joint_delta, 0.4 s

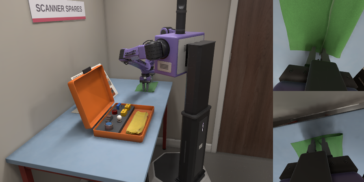R joints 106 5 0 74 7 -36 67, 555 -285 817, 0 0 -100, -87 -49 0, 22. L joints 78 -2 65 75 -74 -75 41, 429 -78 816, 0 0 -100, -87 -49 0, 22. Torso joints 831. Base. Camera -697 1153 1453, 66 -66 -36, -71 -70 -2

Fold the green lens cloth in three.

R482478508411525415542510 L517526519476533481444510 B500500500
